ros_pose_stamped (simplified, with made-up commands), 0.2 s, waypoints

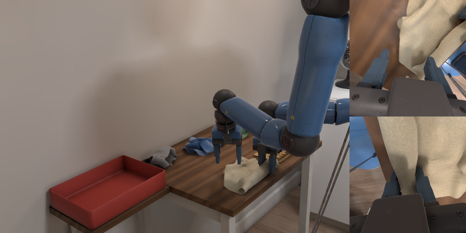R 386 -49 16, 0 0 -100, 100 8 0, 29. L 452 92 89, 4 -13 -99, -87 -48 3, 63. Base. Camera -336 1121 702, 67 -66 -33, -71 -70 -5
right_pose: {position: {x: 0.3863, y: -0.0493, z: 0.0157}, orientation: {x: 0.679, y: 0.734, z: 0.000, w: 0.002}}
right_gripper: {position: 0.0292}
left_pose: {position: {x: 0.4523, y: 0.0925, z: 0.0889}, orientation: {x: 0.860, y: -0.505, z: 0.050, w: 0.047}}
left_gripper: {position: 0.0632}
base: {forward: 0.0000, left: 0.0000, turn_left: 0.000}

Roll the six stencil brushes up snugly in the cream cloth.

right_pose: {position: {x: 0.3864, y: -0.0494, z: 0.0153}, orientation: {x: 0.679, y: 0.734, z: 0.000, w: 0.002}}
right_gripper: {position: 0.0271}
left_pose: {position: {x: 0.4581, y: 0.0909, z: 0.0866}, orientation: {x: 0.896, y: -0.440, z: 0.044, w: 0.045}}
base: {forward: 0.0001, left: 0.0000, turn_left: 0.000}
